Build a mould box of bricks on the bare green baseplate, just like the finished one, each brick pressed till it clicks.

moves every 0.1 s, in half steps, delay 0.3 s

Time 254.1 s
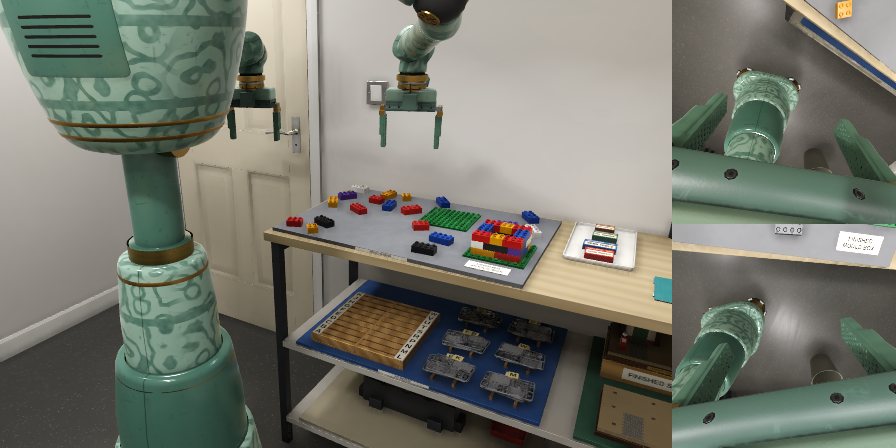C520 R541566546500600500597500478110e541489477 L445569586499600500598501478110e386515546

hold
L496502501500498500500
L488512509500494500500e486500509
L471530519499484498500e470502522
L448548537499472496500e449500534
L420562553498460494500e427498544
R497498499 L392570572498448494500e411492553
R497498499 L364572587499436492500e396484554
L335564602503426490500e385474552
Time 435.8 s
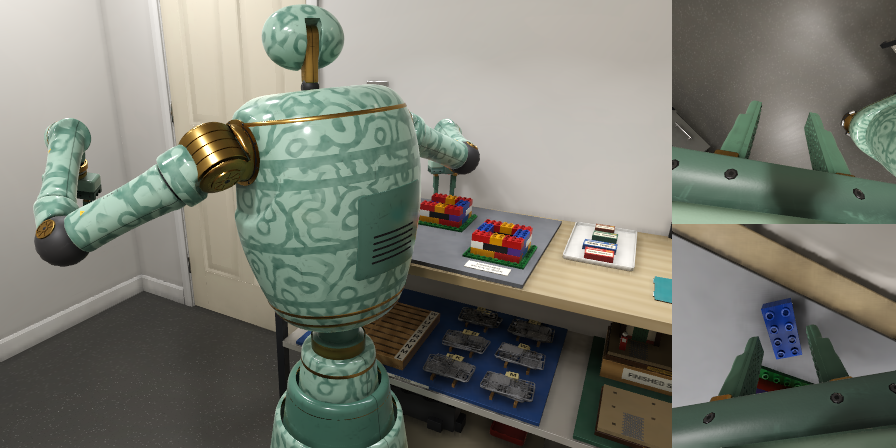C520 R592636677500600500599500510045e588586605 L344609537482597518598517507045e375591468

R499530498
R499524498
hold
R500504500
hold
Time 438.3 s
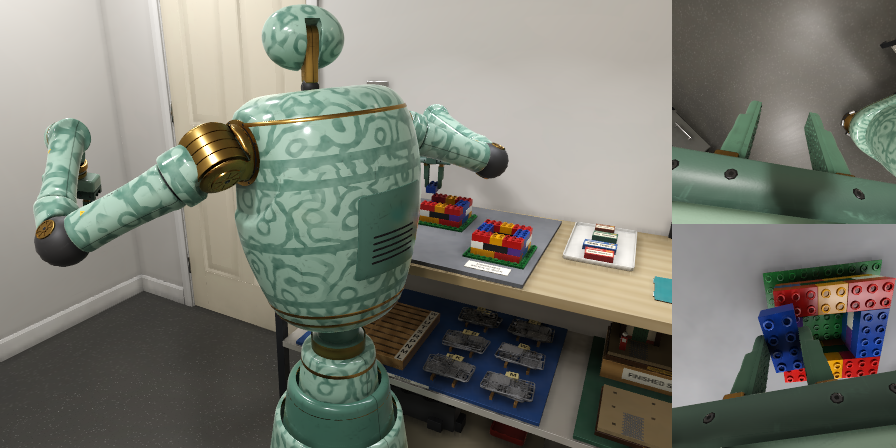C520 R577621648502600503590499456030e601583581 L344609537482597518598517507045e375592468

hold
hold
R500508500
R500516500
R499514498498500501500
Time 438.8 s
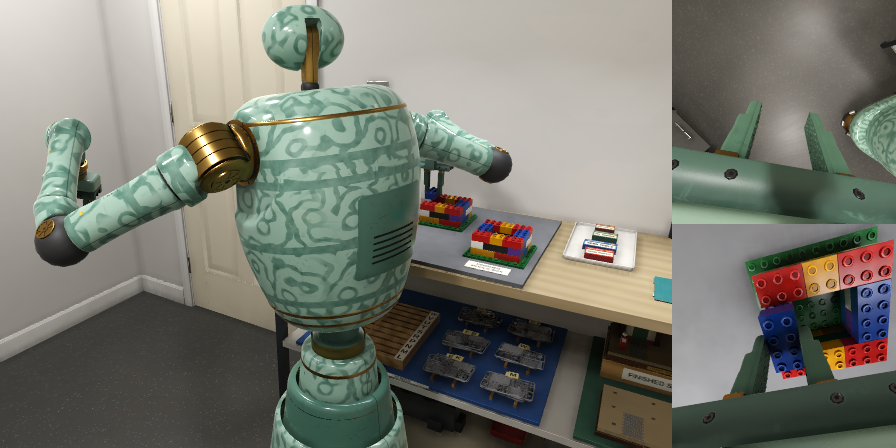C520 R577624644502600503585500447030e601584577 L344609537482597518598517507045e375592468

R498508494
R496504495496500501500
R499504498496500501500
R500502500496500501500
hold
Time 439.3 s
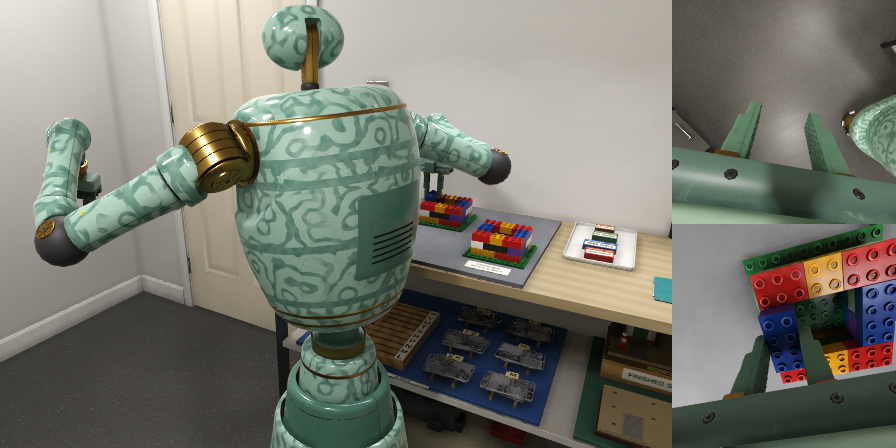C520 R577626644502600502585500447030e601586577 L344609537482597518598517507045e375592468

hold
hold
R500506500500498500500
R500514500
R500516500
R500512500
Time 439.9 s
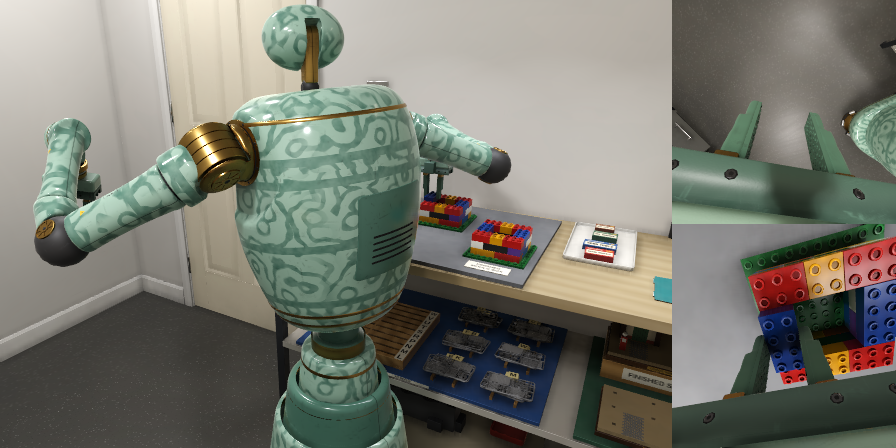C520 R576627644501600500585499447030e601585578 L344609537482597518598517507045e375592468

R502506499
R505502496
R502502499
R496502501
R496508501
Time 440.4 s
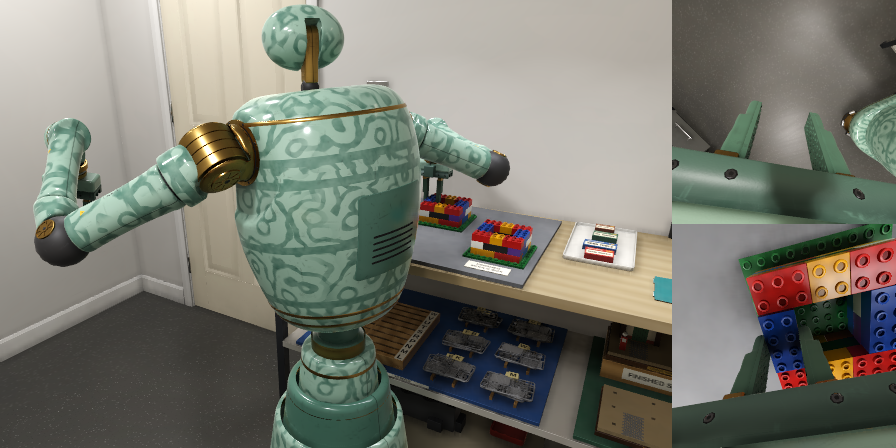C520 R576630644501600500586499448030e600587577 L344609537482597518598517507045e375592468

R500516500e493516498
R502524499e490524495
R502532499
R500528500
hold
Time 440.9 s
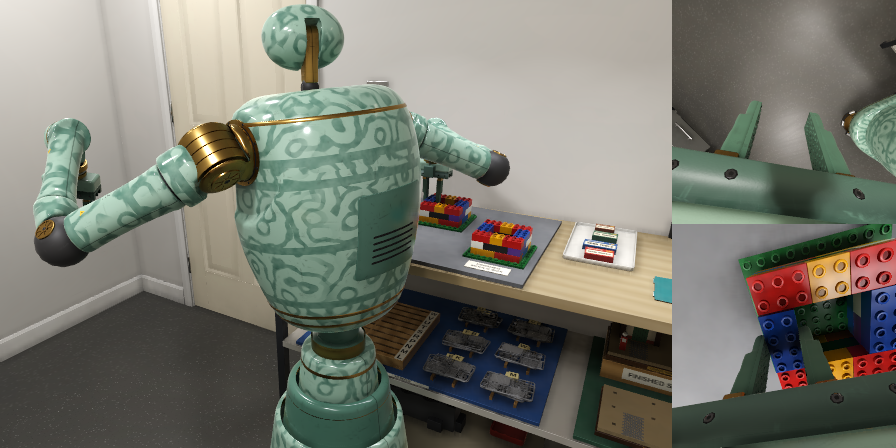C520 R576630644501600500586499448030e600587577 L344609537482597518598517507045e375592468

hold
R502514499498500501500
R502502499500500500500
R500500500
R500500500500500500515
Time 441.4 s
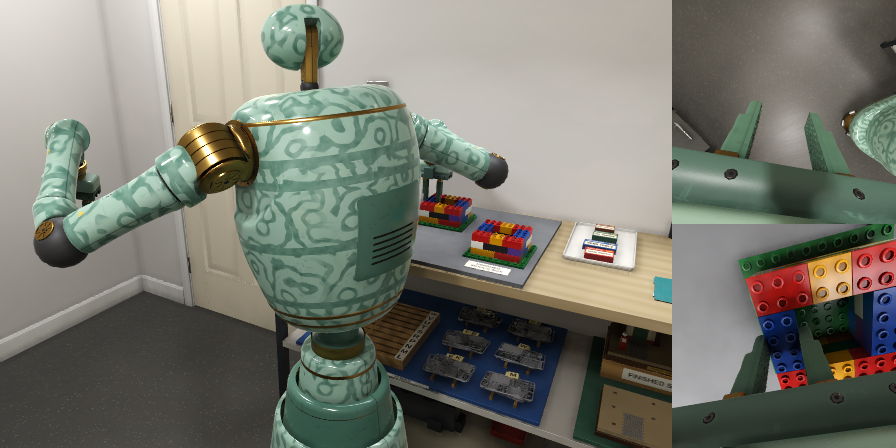C520 R576631644501600501586499448031e599589577 L344609536482597518598517507045e375592468

hold
hold
hold
R499494498
R499472498
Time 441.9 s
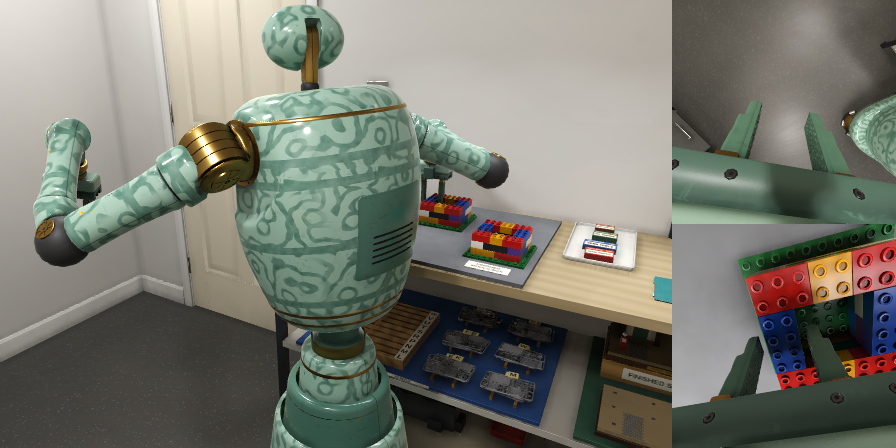C520 R576631644501600501586499448045e600588577 L344609537482597518598517507045e375591468

R497446499
R480428497
R455420493e510452528
R433418493e506452538
R422420491e500454547
R427434489e493462550
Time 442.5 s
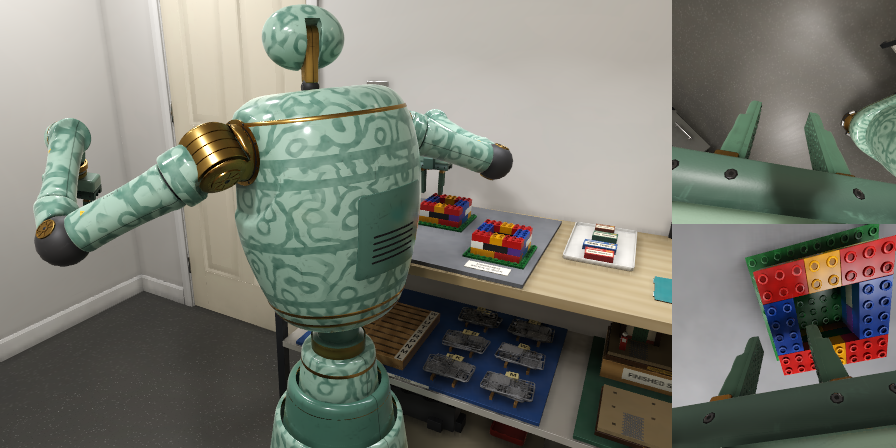C520 R575621644501600501585499448045e602581578 L344609537482597518598517507045e375591468

R441452492
R466474495
hold
hold
hold
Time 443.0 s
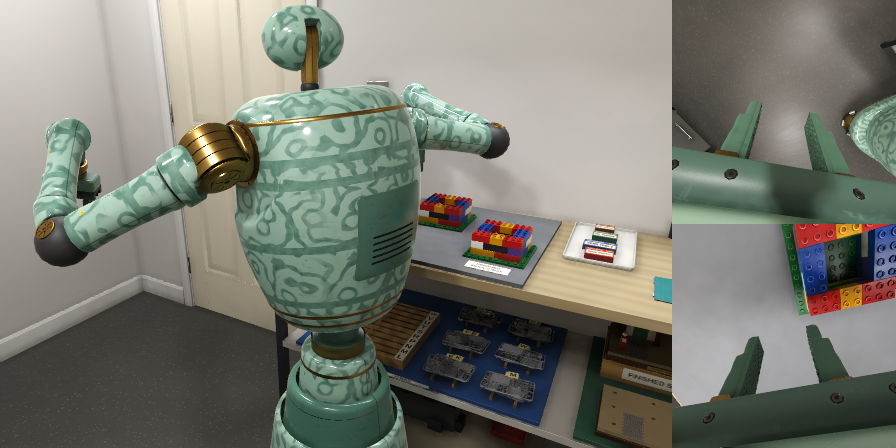C520 R557603642502600501586499448045e602570590 L344609537482597518598517507045e375592468

R500500500
hold
hold
hold
hold
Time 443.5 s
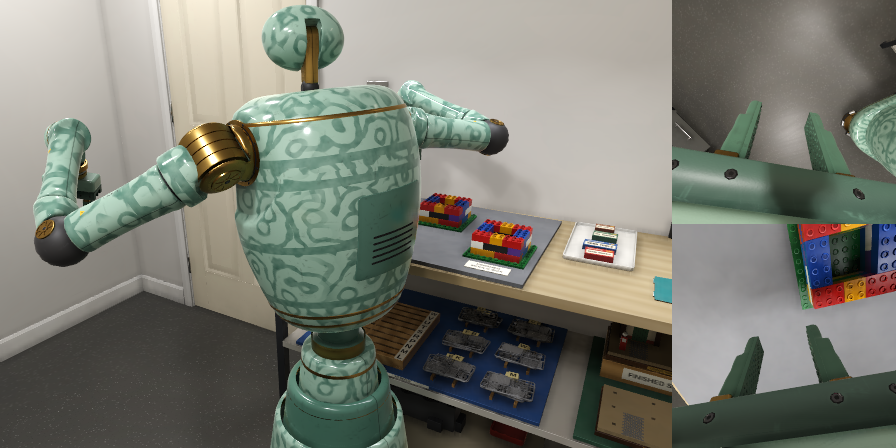C520 R556602641502600501586499448045e602569591 L344609537482597518598517507045e375592468

hold
hold
hold
hold
hold
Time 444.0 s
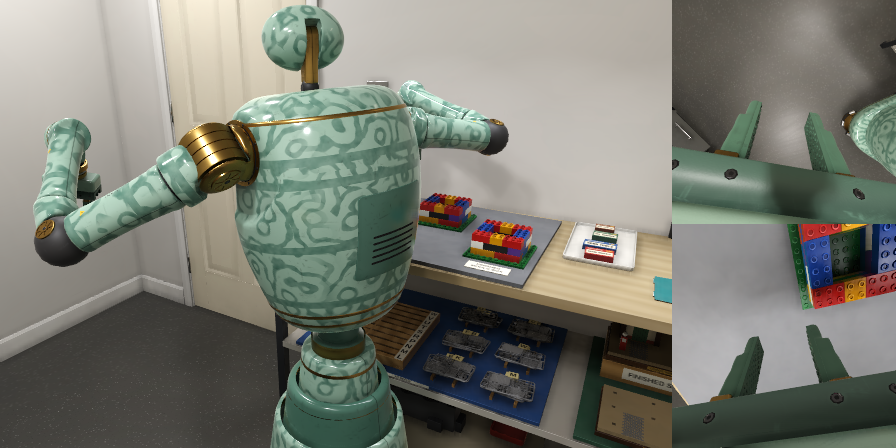C520 R556602641501600501586499448045e602569591 L344609537482597518598517507045e375592468

done
